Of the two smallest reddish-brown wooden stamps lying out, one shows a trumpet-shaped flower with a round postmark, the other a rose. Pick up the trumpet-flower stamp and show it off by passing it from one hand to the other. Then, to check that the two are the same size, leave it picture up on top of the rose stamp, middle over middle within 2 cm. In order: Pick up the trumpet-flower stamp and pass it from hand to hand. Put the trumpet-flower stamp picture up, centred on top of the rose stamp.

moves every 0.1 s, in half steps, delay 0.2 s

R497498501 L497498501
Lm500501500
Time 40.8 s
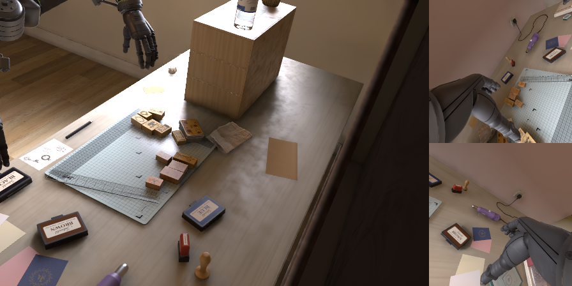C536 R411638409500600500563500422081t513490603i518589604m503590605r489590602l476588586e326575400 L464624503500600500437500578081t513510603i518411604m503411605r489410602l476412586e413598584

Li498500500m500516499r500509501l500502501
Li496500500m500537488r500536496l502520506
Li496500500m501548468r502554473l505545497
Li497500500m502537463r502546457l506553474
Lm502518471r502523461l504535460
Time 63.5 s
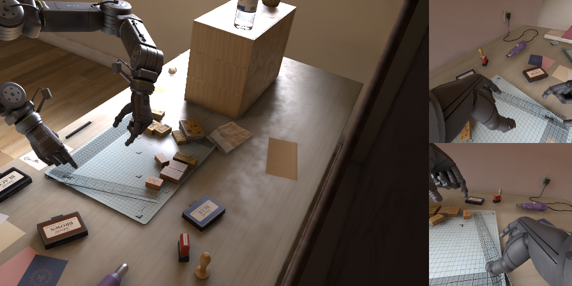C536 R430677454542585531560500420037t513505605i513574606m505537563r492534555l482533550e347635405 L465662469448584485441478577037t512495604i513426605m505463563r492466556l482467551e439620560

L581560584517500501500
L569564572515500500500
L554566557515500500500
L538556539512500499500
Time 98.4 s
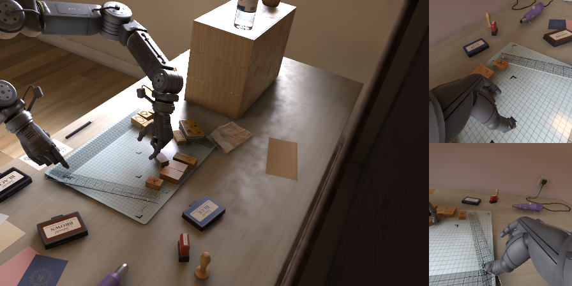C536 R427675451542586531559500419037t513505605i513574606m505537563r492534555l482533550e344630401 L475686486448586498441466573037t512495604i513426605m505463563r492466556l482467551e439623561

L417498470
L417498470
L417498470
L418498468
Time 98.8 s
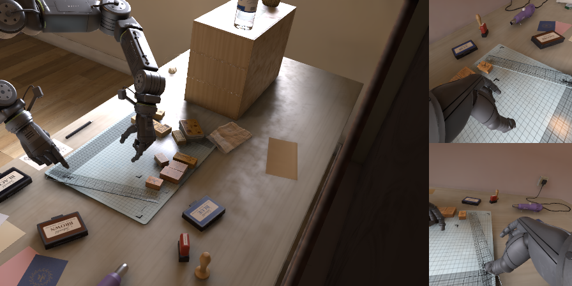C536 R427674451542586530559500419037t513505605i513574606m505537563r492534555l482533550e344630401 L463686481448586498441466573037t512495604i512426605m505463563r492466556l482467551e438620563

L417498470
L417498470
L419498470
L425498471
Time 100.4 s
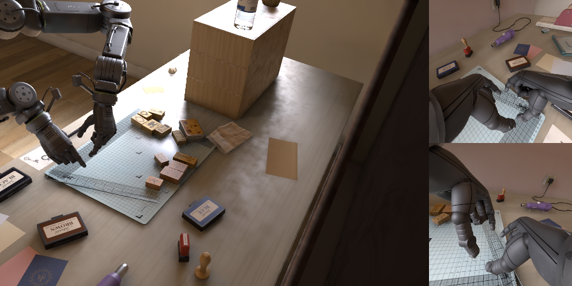C536 R436680460541586531560500420037t513505605i513574606m505537563r492534555l482533550e351635411 L441670463449585489440475576037t512495604i512427605m505463563r492466556l482467551e439622560

L524454467486500498500
L513470482490500498500
L506484492
hold
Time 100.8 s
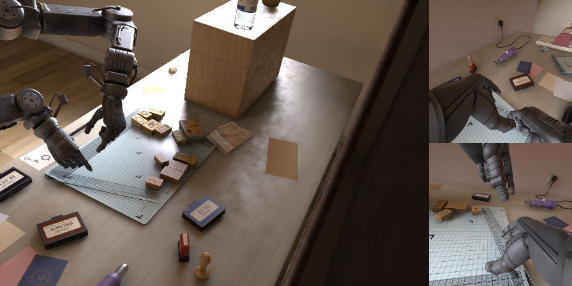C536 R438685462541586531560500420037t513505605i513574606m505537563r492534555l482533550e352639414 L448659455450584479441484579037t512495604i512427605m505463563r492466556l482467551e441624556

hold
hold
hold
R490486493 L511502514503500499500
R482474487 L528504530506500501500
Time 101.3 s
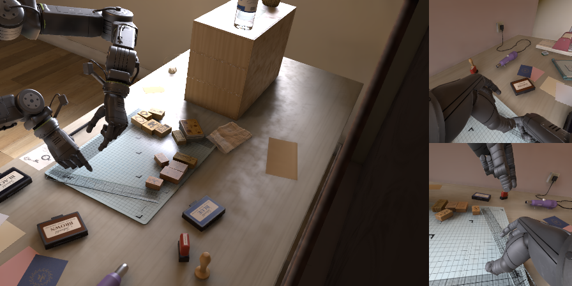C536 R438685462541586531560500420037t513505605i513574606m505537563r492534555l482533550e352640415 L449657453451584477440486579037t512495604i512427605m505463563r492466556l482467551e441624556

R467460472 L553510554511500500500
R454454462 L571516571513500501500
R449458453 L583524585514500502500
R451464454e465466447 L587528589514500502500
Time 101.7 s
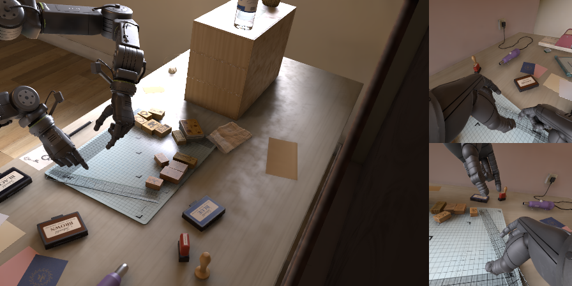C536 R436681460541586531560500420037t513505605i513574606m505537563r492534555l482533550e351638412 L454659459450584480440483579037t512495604i512427605m505463563r492466556l482467551e440623557

R460472462e471464456 L589534590517500501500
R468478473e483462470 L587540589517500501500
R479486484 L586548587517500501500
L580558582517500501500
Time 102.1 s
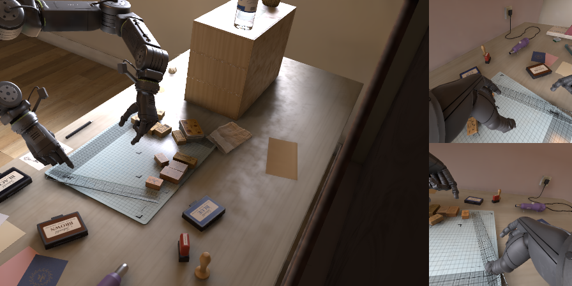C536 R429676453542586531560500420037t513505605i513574606m505537563r492534555l482533550e346634403 L468663472449585487441476577037t512495604i512427605m505463563r492466556l482467551e439620561

L569564570517500501500
L554564557515500500500
L537558540
L523546528509500500500
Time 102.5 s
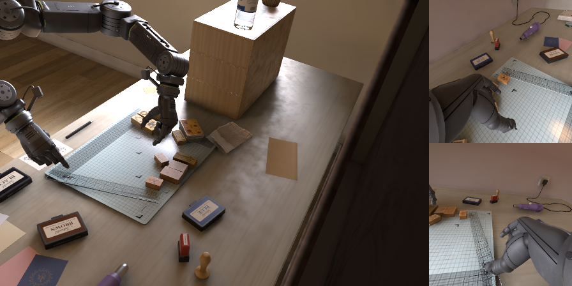C536 R427675452541586531560500420037t513505605i513574606m505537563r492534555l482533550e344630401 L480672485448585494441469575037t512495604i512427605m505463563r492466556l482467551e439621560

L511530516
hold
hold
hold
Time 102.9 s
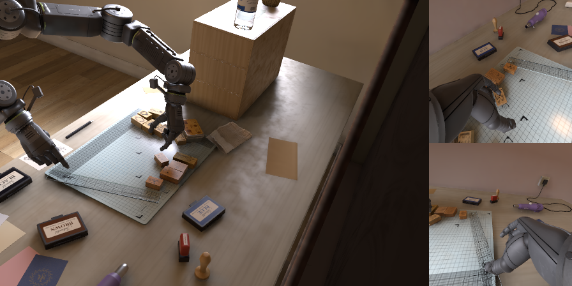C536 R427675452541586531560500420037t513505605i513574606m505537563r492534555l482533550e344630401 L484680489447585498441466573037t512495604i512427605m505463563r492466556l482467551e440624558

hold
L498506499
L498516499498500499500
L497524501
L497526501
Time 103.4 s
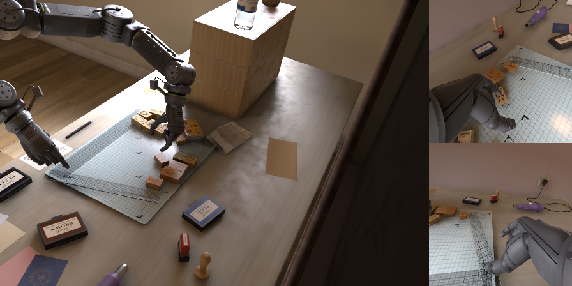C536 R427675452541586531560500420037t513505605i513574606m505537563r492534555l482533550e344630401 L485680490448585498441465573037t512495604i512427605m505463563r492466556l482467551e440625558

L497524501
L497518501
L497512501
L496506500
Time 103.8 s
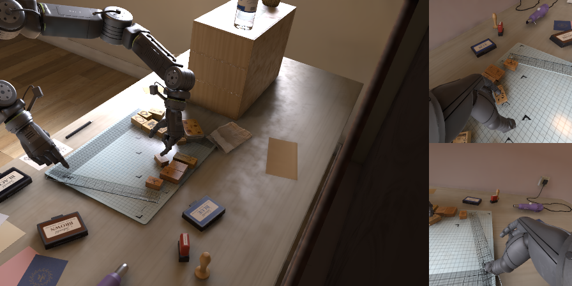C536 R427675452541586531560500420037t513505605i513574606m505537563r492534555l482533550e344630401 L485685490448585497441466574037t512495604i512427605m505463563r492466556l482467551e440626558

L488502497
L478502495i500499500
L464502488
L449502482
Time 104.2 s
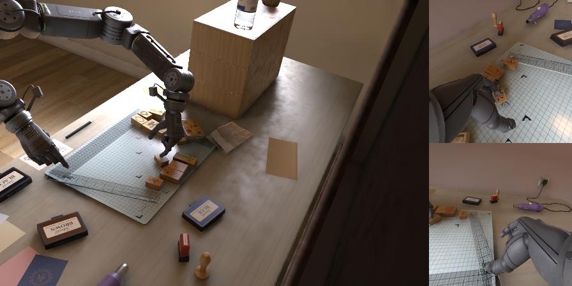C536 R427674452541586531560500420037t513505605i513574606m505537563r492534555l482533550e344630401 L484685489448585497441467574037t512495604i512428605m505463563r492466556l482467551e440626558

L434502475i500498500
L426502474
L421498471
L419496470
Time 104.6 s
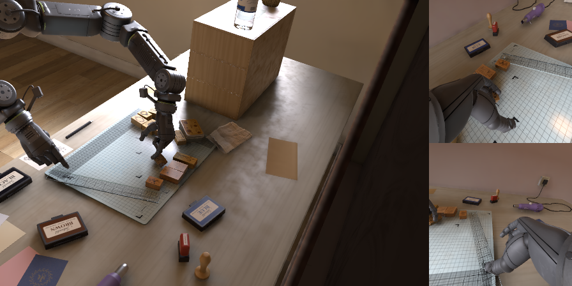C536 R427675452541586531560500420037t513505605i513574606m505537563r492534555l482533550e344630401 L477686486448585497441466573037t512495604i513426605m505463563r492466556l482467551e439624560

L417496470i500501500
L417498470
L417498470
L417498470
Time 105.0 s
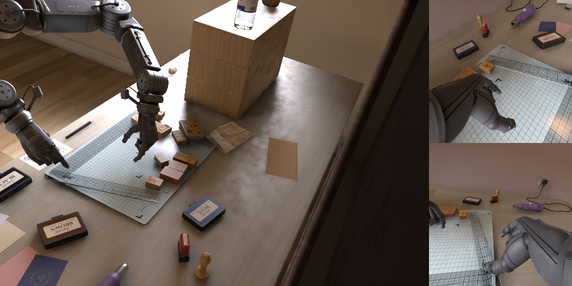C536 R427674452541586531560500420037t513505605i513574606m505537563r492534555l482533550e344630401 L465686482448585498441466573037t512495604i513426605m505463563r492466556l482467551e438621562

L417498470500500500500
L417498470
L417498470
L419498470
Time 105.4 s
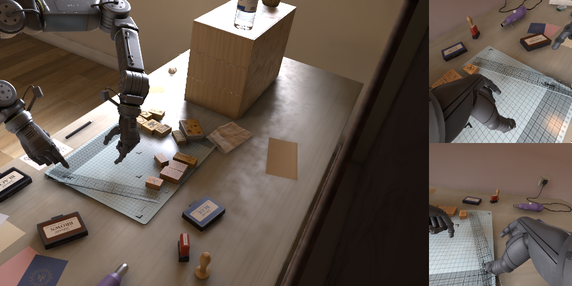C536 R427675452541586531560500420037t513505605i513574606m505537563r492534555l482533550e344630401 L452686477448585498441466573037t512495604i513427605m505463563r492466556l482467551e437620563

L425498471
L434498475
L450498480
R499500502 L464494486
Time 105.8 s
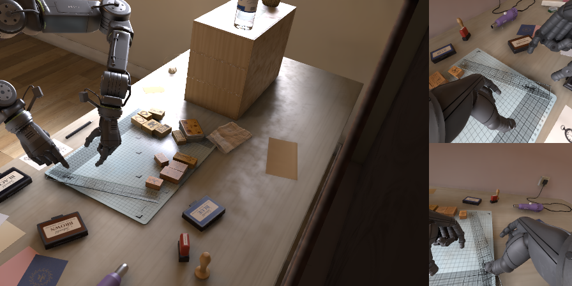C536 R427675452541586531560500420037t513505605i513574606m505537563r492534555l482533550e344630401 L441686472448585498441466573037t512495604i513427605m505463563r492466556l482467551e438621562

R509502510 L480478491
R521506522 L493456490498500499500
R538516537500502500500 L511428481491500500500
R550526549 L525406468483500499500
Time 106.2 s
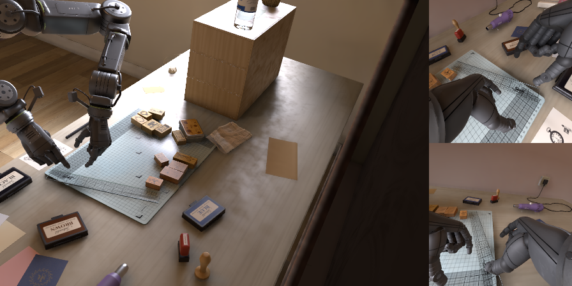C536 R428675452541586531560500420037t513505605i513574606m505537563r492534555l482533550e344630401 L435684469448585498441466573037t512495604i513427605m505463563r492466556l482467551e438623561

R550536549e540538562 L542398451475500498500
R542542543e530552560 L551400440473500497500
R529540528e515548544 L550412437473500497500e517516472
R516534518 L545424443475500498500
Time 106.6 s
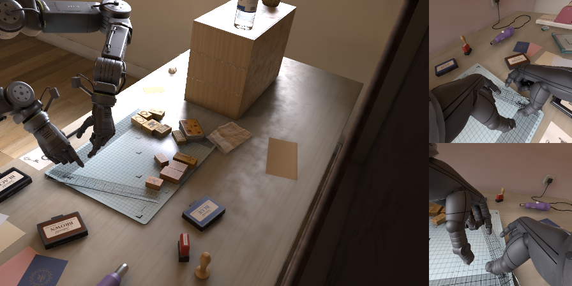C536 R435679459541586531560500420037t513505605i513574606m505537563r492534555l482533550e350633409 L440671464449585490441473576037t512495604i513427605m505463563r492466556l482467551e438621561

R507522510 L536440455479500497500
L525454469486500498500
L513470482
hold
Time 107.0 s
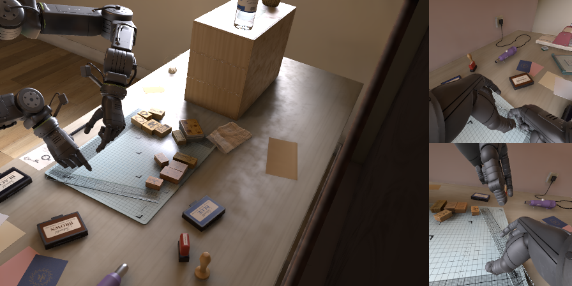C536 R438684462541586531559500420037t513505605i513574606m505537563r492534555l482533550e352639414 L447660455450584480441484579037t512495604i513427605m505463563r492466556l482467551e441624557

hold
L498498499498500499500
hold
hold
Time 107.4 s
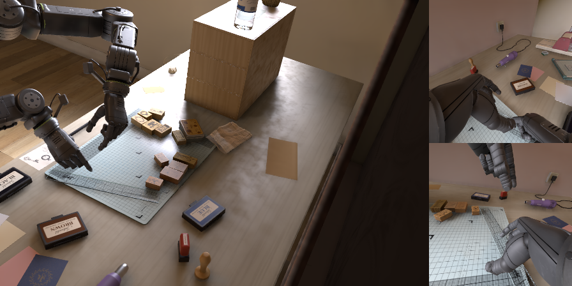C536 R438685462541586531559500420037t513505605i513574606m505537563r492534555l482533550e352639415 L449657453450584478440486579037t512495604i513427605m505463563r492466556l482467551e441624555

hold
R490488493 L511502514502500501500
R482474486 L528504530506500501500
R467462472 L553510554510500502500
R454456462 L570516573513500501500
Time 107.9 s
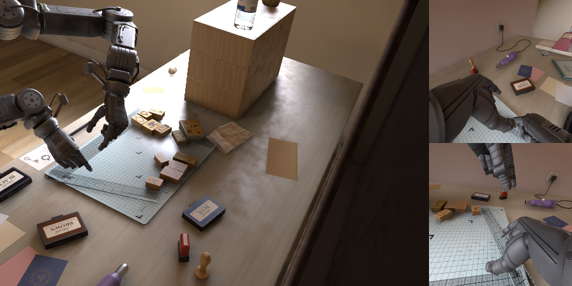C536 R438684462541586531559500420037t513505605i513574606m505537563r492534555l482533550e352639414 L449657454450584477440486579037t512495604i513427605m505463563r492466556l482467551e441624556

R448458455 L581524584514500502500
R450464456e463470446 L587528589515500500500
R458472462e471464456 L587536589517500501500
R468478473e480464467 L587542589517500501500
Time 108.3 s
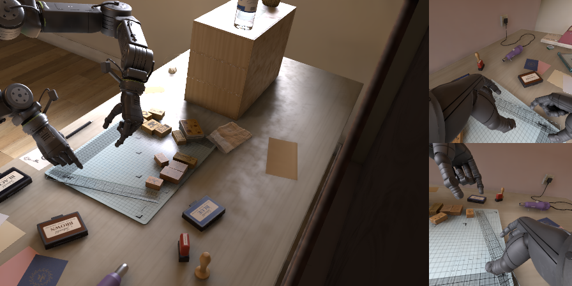C536 R433679457542586531559500420037t513505605i513574606m505537563r492534555l482533550e348636407 L459660464449584482441481578037t512495604i513427605m505463563r492466556l482467551e439621560

R480486482e490474483 L584552586517500501500
L580558582517500501500
L569562570515500500500
L555564558515500500500
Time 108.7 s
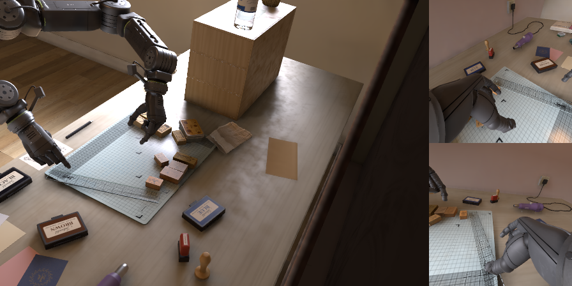C536 R427675452542586531559500420037t513505605i513574606m505537563r492534555l482533550e344631401 L473666478448585489441473576037t512495604i513427605m505463563r492466556l482467551e438620561

L537558540
R497498501 L523546528509500500500
L511530516
hold
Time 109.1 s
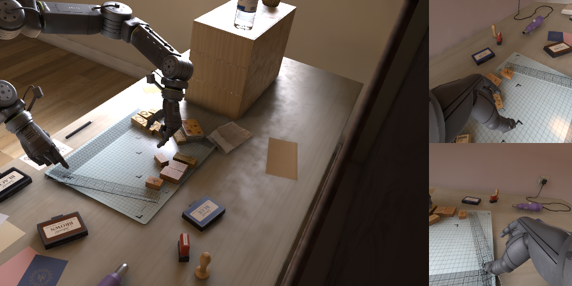C536 R427675451541586531559500420037t513505605i513574606m505537563r492534555l482533550e344630401 L483676488447585496441467574037t512495604i513427605m505463563r492466556l482467551e439623559

hold
hold
hold
hold
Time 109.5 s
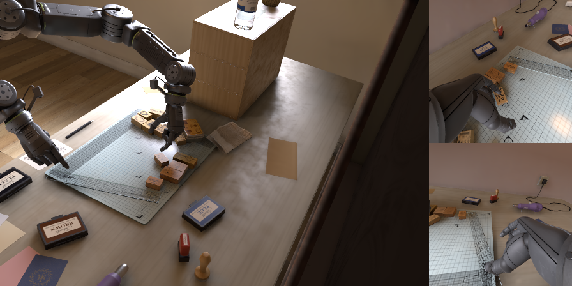C536 R427675451541586531559500420037t513505605i513574606m505537563r492534555l482533550e344630401 L484680490447585498441466573037t512495604i513427605m505463563r492466556l482467551e440624558

L498506499
L498514499501500498500
L498524499
L497526501
L497524501
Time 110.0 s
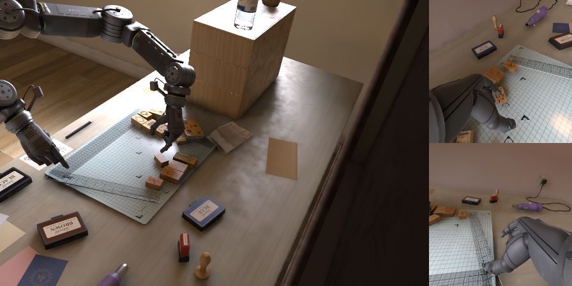C536 R427675451541586531559500420037t513505605i513574606m505537563r492534555l482533550e344630401 L484681490447585498441466573037t512495604i513427605m505463563r492466556l482467551e440625558

L497518501
hold
L496506500
L488502497
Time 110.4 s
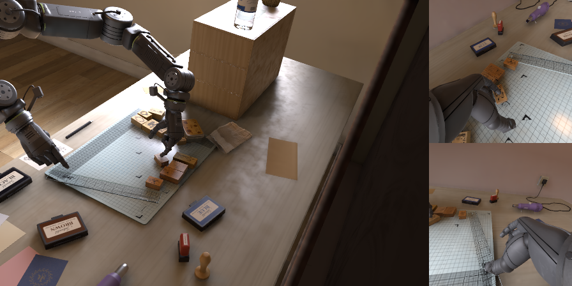C536 R427675451541586531559500420037t513505605i513574606m505537563r492534555l482533550e344630401 L485685490448585498441466573037t512495604i513427605m505463563r492466556l482467551e440626558

L478502495i500499500
L464502488
L448502483
L434502475i500498501
